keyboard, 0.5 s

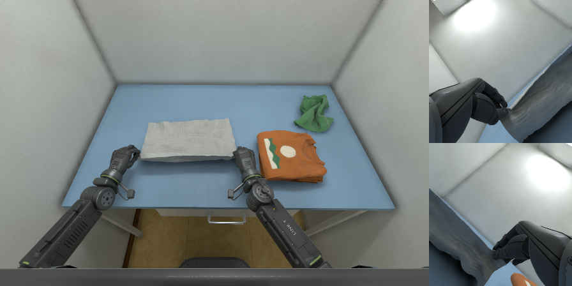R 81 606 379, -15 71 69, -15 -71 69, 0, tips 11 34 106, 18 44 106, 2 42 106, -11 38 102, -23 40 91. L -291 606 379, 14 71 69, -14 71 -69, 0, tips 13 -35 103, 18 -47 105, 4 -47 105, -11 -42 102, -23 -44 92. Base. Head 0 54. Camera 1499, 0 81 58, 100 0 0

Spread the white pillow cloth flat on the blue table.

R> f31 s51 L> f31 s52 thumb 0 -1 0 middle 0 1 0 little 0 1 0
